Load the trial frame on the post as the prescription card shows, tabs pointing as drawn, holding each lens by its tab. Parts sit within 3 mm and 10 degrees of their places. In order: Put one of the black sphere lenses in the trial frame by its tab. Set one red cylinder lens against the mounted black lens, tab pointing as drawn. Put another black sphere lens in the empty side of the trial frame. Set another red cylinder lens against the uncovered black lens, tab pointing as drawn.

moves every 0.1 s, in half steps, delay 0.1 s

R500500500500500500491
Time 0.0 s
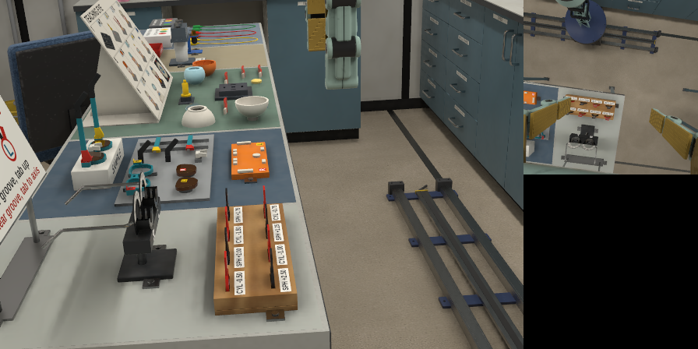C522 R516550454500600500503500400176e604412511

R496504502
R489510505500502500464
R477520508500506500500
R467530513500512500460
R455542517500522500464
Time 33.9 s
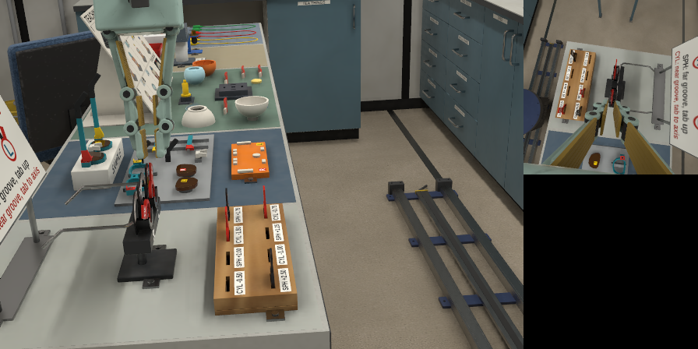C522 R453583496501597476400500497015e554446535

R575464480515500500500
R593480476522500499525
R602488472524498500500
R599488471526498499500
R586488477521500497500
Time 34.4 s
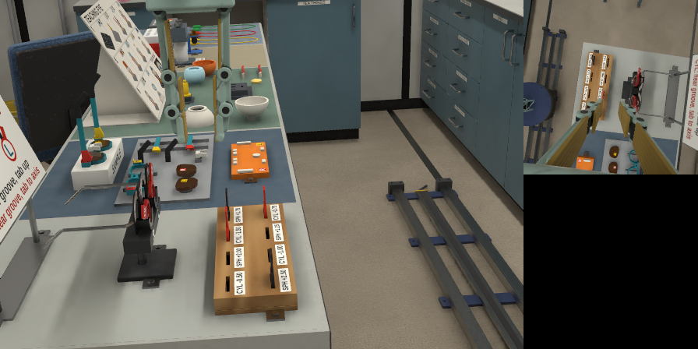C522 R475577490499600491400498497040e570431528

R568492481514500496500
R548496489507500497500
R532498492
R514500498
hold
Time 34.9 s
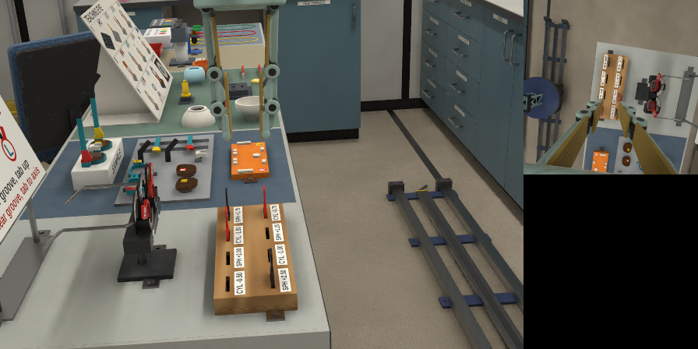C522 R489575487499600500400499497040e581424522

hold
hold
hold
hold
hold
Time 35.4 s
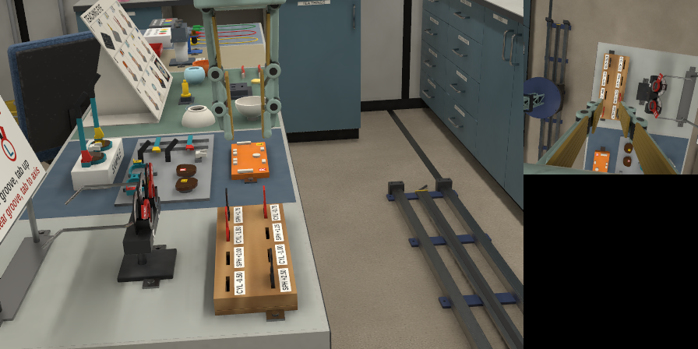C522 R489575487500600500400500497040e581424522

hold
hold
hold
hold
hold
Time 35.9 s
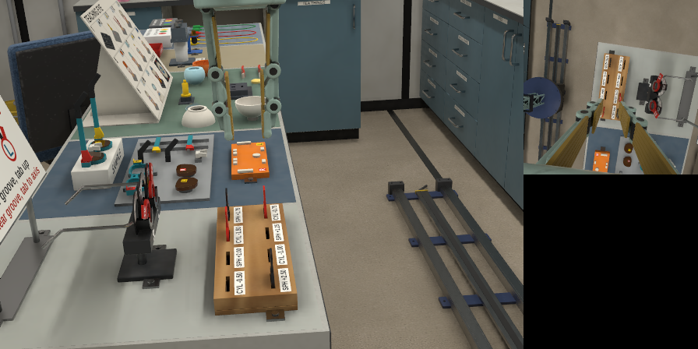C522 R489575487500600500400500497040e581424522

done
